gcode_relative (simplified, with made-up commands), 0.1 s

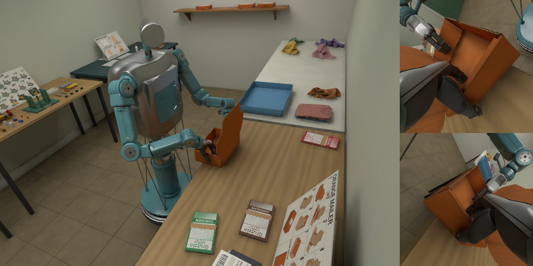R 441 -94 801, 36 0 -93, 4 100 2, 39, tips 15 20 124, 21 74 125, 4 74 125. L 475 111 786, 36 15 -92, 2 99 16, 75, tips 15 0 124, 20 -89 125, 4 -91 125. Base. Camera 978 -1041 1686, -44 71 -55, 87 48 -9

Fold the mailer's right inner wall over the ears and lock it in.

T1 G91 G1 X0.1 Y0.1 Z-2.4 A-0.2 B-0.1 C0.0 S37.7
T2 G91 G1 X0.0 Y0.0 Z0.0 A0.0 B0.0 C0.0 S75.7
